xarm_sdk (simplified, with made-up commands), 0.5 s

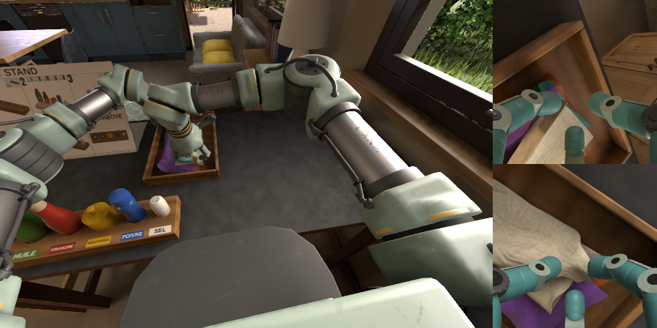R 541 81 58, 33 -3 -94, -94 -3 -33, 27, tips 0 -22 147, 18 11 146, -19 11 146. L 764 179 68, 56 -15 -81, 83 9 55, 28, tips 0 22 147, 19 -11 147, -19 -11 147. Base. Head -10 48. Camera 105 -12 477, 65 -12 -75, -17 -98 0
right.set_servo_cartesian([541.3, 80.8, 58.0, -160.8, -2.3, -89.2])
right.set_gripper_position(162)
right.move_thumb(0.0, -21.6, 146.8)
right.move_index(18.4, 10.7, 146.5)
right.move_middle(-19.0, 10.7, 146.2)
left.set_servo_cartesian([764.2, 178.8, 68.4, 145.7, 10.3, 89.5])
left.set_gripper_position(168)
left.move_thumb(0.0, 22.0, 146.7)
left.move_index(19.0, -11.0, 146.5)
left.move_middle(-19.1, -11.2, 146.7)
base.move(0.0, 0.0, 0.0)
head.move(-10.0, 48.1)

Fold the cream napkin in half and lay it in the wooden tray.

right.set_servo_cartesian([540.9, 79.3, 77.8, -160.7, -1.0, -90.0])
right.set_gripper_position(165)
right.move_thumb(0.0, -21.8, 146.9)
right.move_index(18.7, 10.8, 146.6)
right.move_middle(-19.3, 10.8, 146.4)
left.set_servo_cartesian([763.8, 179.0, 87.2, 145.8, 9.8, 89.5])
left.set_gripper_position(170)
left.move_thumb(0.0, 22.1, 146.7)
left.move_index(19.4, -10.6, 146.4)
left.move_middle(-19.4, -10.7, 146.8)
base.move(0.0, 0.1, 0.0)
head.move(-10.1, 48.1)
